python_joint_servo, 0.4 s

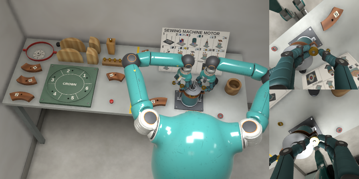R joints 98 49 -71 110 94 -90 -161, 417 -71 180, 0 0 -100, -45 -89 0, 22, tips 0 -20 146, 12 18 147, -12 19 147. L joints 106 49 -80 110 -83 83 137, 414 58 179, 0 1 -100, 60 80 1, 21, tips 0 20 146, 12 -18 147, -12 -18 148. Torso joints 460. Base. Camera -562 209 1668, 52 7 -85, 12 -99 -1
right.servo_j([1.718, 0.860, -1.245, 1.927, 1.637, -1.569, -2.806])
right.gripper.move(0.022)
right.move_thumb(0.000, -0.020, 0.146)
right.move_index(0.012, 0.018, 0.147)
right.move_middle(-0.012, 0.019, 0.147)
left.servo_j([1.847, 0.849, -1.402, 1.918, -1.443, 1.454, 2.384])
left.gripper.move(0.021)
left.move_thumb(0.000, 0.020, 0.146)
left.move_index(0.012, -0.018, 0.147)
left.move_middle(-0.012, -0.018, 0.148)
torso.move(0.460)
base.move(0.000, 0.000, 0.000)

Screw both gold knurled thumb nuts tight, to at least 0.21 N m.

right.servo_j([1.713, 0.860, -1.243, 1.929, 1.633, -1.569, -2.342])
right.gripper.move(0.004)
right.move_thumb(0.000, -0.006, 0.141)
right.move_index(0.012, 0.009, 0.144)
right.move_middle(-0.012, 0.008, 0.143)
left.servo_j([1.825, 0.843, -1.376, 1.918, -1.458, 1.472, 1.918])
left.gripper.move(0.004)
left.move_thumb(0.000, 0.006, 0.140)
left.move_index(0.012, -0.008, 0.143)
left.move_middle(-0.012, -0.006, 0.143)
